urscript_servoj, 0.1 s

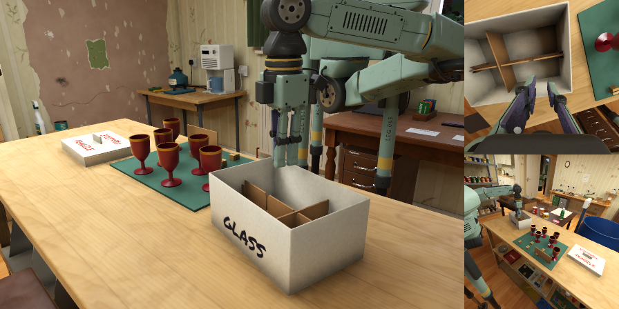R joints -50 109 74 102 -112 -100 -13, 690 -38 997, 0 0 -100, -69 -72 0, 21. Torso joints 618. Base. Camera 1253 134 1208, -85 -41 -34, -43 90 -3
servoj([-0.8748, 1.9055, 1.2961, 1.7757, -1.9591, -1.7529, -0.2234])
rq_move(210)
set_torso([0.618])
set_base([0.000, 0.000, 0.0000])

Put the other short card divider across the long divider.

servoj([-0.8392, 1.9124, 1.2516, 1.8753, -1.9976, -1.7501, -0.2135])
set_base([0.000, 0.000, -0.0001])
